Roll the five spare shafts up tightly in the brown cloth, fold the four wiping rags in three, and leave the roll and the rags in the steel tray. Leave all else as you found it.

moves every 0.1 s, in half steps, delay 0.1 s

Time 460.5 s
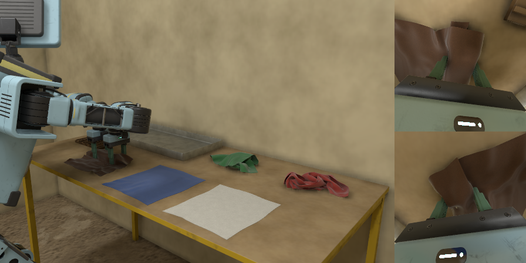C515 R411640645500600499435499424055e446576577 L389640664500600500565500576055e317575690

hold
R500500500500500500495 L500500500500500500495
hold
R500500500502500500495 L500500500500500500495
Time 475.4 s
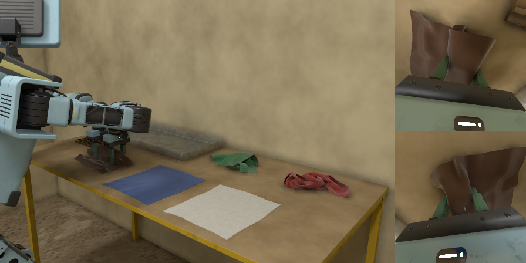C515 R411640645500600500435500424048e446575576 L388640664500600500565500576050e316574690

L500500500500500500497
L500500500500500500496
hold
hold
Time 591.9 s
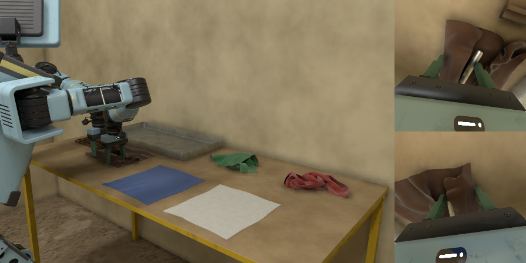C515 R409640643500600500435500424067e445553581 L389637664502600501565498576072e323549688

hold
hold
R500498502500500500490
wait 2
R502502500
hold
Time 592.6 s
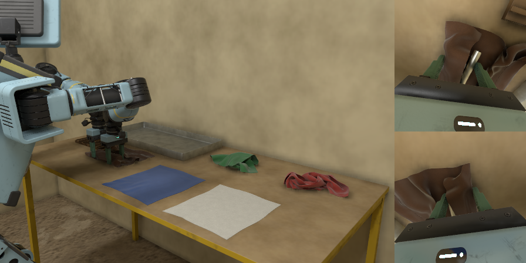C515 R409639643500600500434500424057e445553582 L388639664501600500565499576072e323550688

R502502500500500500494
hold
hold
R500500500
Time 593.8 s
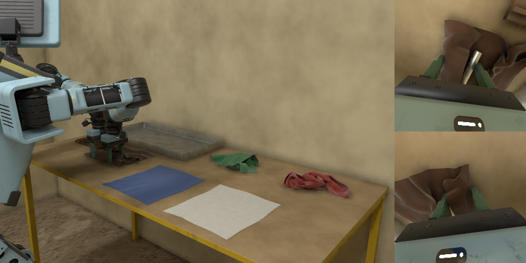C515 R409639643500600500435500424051e445553581 L388639664500600500565500576072e324550688

hold
hold
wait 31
R500500500500500500507 L500502500500500500504
hold
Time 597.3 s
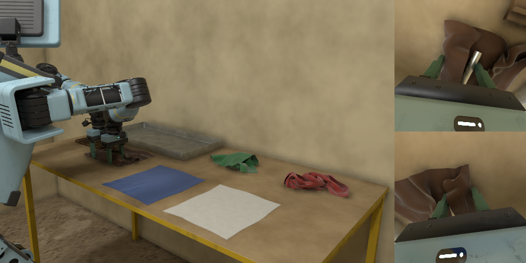C515 R409639643500600500435500424051e445553581 L388639664500600500565500576072e324550688

hold
hold
R500500500500500500508
hold
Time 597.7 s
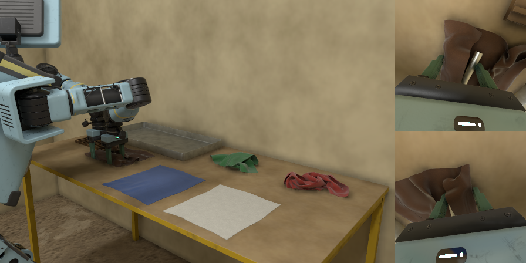C515 R410639643500600500435500424065e445553581 L388639664500600500565500576076e324551688

hold
hold
R500500500500500500506 L500498500500500500503
R500496500 L500496500
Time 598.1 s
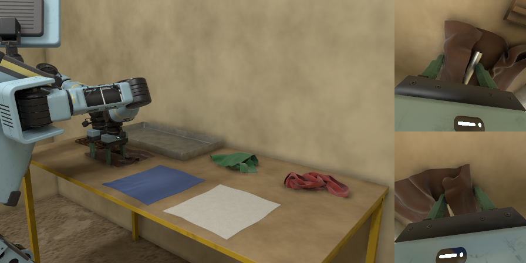C515 R410640643500600500434500424072e445553581 L388639664500600500565500576076e324551688

R500490500 L500490500
R498482500 L500482500
R498478500e498482502 L500476500
R500474500 L500474500
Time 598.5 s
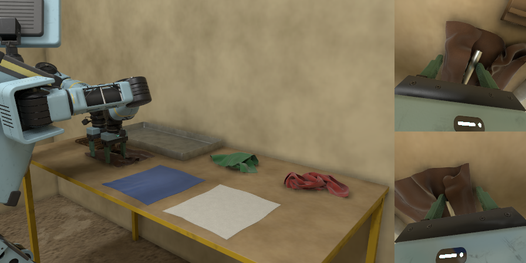C515 R409636643500600500434500424072e445551581 L388636664500600500565500576079e323549688

R500470500 L500472500
R500468500 L502470500
R506472503 L504472503500500500497
R515478508 L506476511
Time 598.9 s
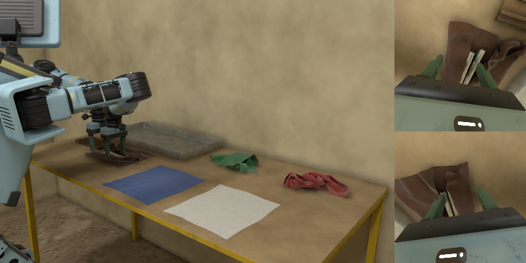C515 R409631643500600500435500424072e445548580 L388630664500600500565500576078e322546689

R526484518500500500493 L513482522500500500493
R537490526 L519490533e505496497
R544494531500500500493 L524494540500500500492
R548494533 L526494542
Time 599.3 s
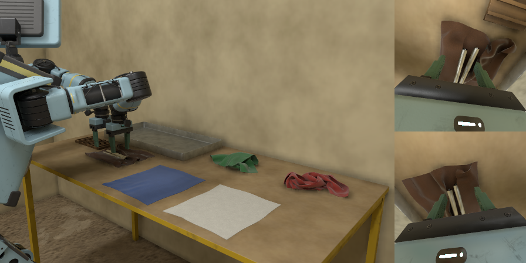C515 R416627648500600500434500424059e445547580 L392627669500600500565500576062e322545688

R547496535500500498494e492504511 L526496542500500500493
R549494536e489504517 L526496542
R549494536500500500494e489510517 L526496542502500500493
R546496533500500500500e487508518 L526496540
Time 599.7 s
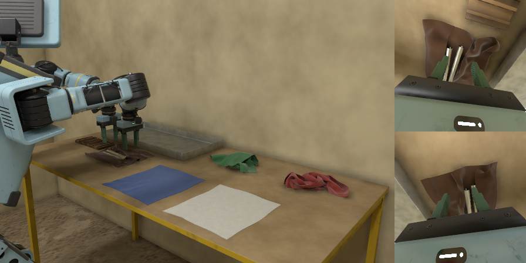C515 R426626655500600500435500424047e444549582 L397626678500600499565501576048e324547687

R541498526e489510517 L521496533500500500497
R527498520 L515498524
R517498511 L508500513
R507498505 L505498507
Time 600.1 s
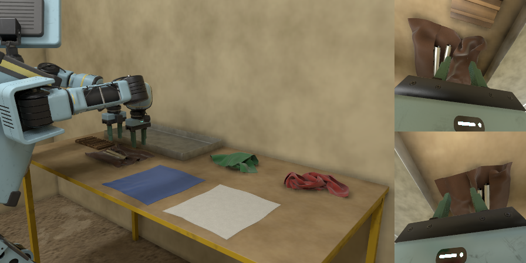C515 R433626661500600500435500424047e442551585 L402625685500600499565501576044e327549686

R502500500500500500497
hold
hold
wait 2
R502500502 L499502492
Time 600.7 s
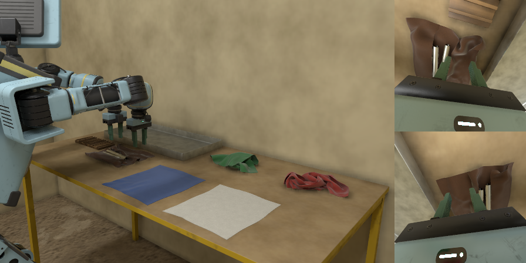C515 R434625661500600500435500424044e441551586 L402625685500600500565500576044e328550685

R506500503 L498502484500500500503
R508500501 L496504469
R512500502 L496504459500500500503
R516500502 L497506453e501488496
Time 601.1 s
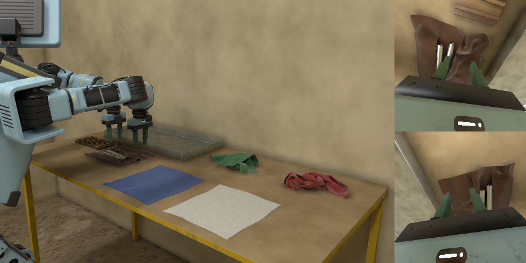C515 R435625661500600500435500424044e441551586 L401626680500600500565500576048e328549685

R516500502 L497506451
R514502502 L496510457500500500500
R512504504 L497514465
R510504503 L497520477
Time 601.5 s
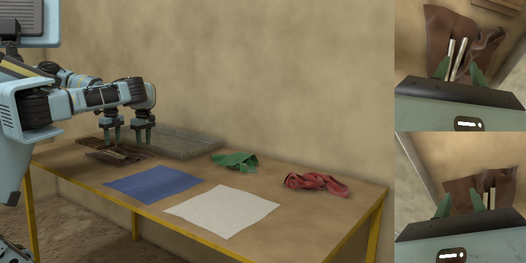C515 R439626662500600500435500424044e441552586 L401628671500600500565500576048e329548684

R508502503 L498522486
R506502501 L499518492
R502502500 L499512494
hold
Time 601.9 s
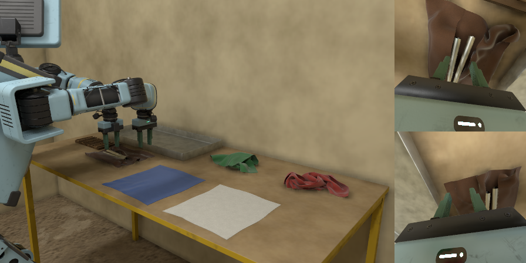C515 R440626662500600500435500424044e441553587 L400632668500600500565500576048e330550684

hold
hold
L500504500
L500508500
L502512500
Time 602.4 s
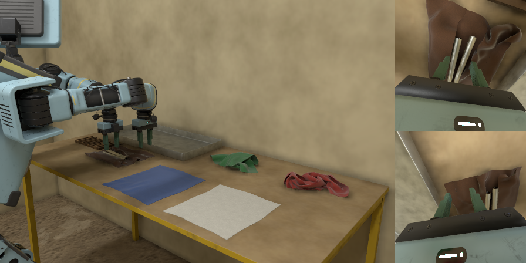C515 R440626662500600500435500424044e441553587 L400632668500600500565500576048e330550684

L502516502
L500516502
L500512500
L500508500
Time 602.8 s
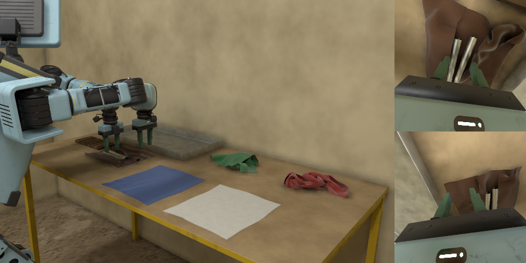C515 R440626662500600500435500424044e441553587 L400635668500600500565500576048e330552684

L500508500
hold
L500504500
hold
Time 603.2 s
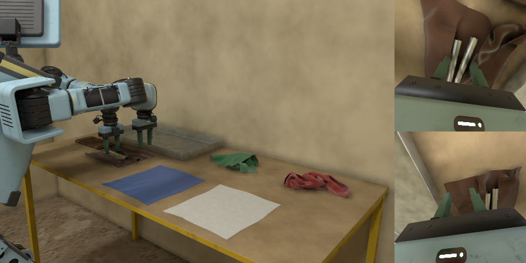C515 R440626662500600500435500424044e441553587 L400637668500600500565500576048e331553684

hold
L502502502
hold
L503502505
L505502505
L507502507e503496496
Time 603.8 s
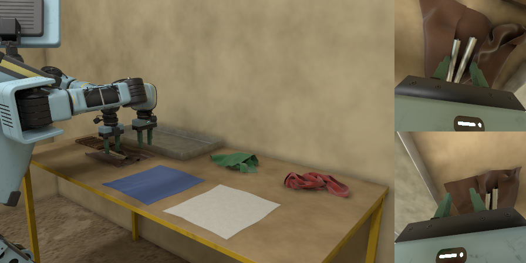C515 R440626662500600500435500424044e441553587 L401637668500600500565500576048e331554684

L507502509
L507502509
L507500507
L507500507
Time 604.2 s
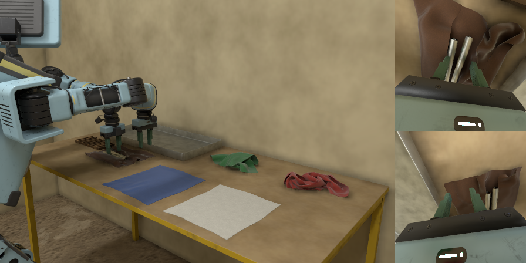C515 R440626662500600500435500424044e441553587 L402637670500600500565500576048e332554683

L507500507
L507500509
L507500509
L505498507
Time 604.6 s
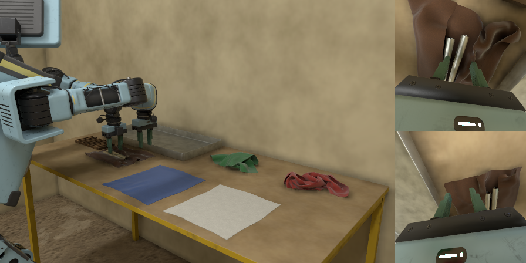C515 R440626662500600500435500424044e441553587 L404637672500600500565500576048e333554682

L503494505
L500492500
L497492493
L491496491
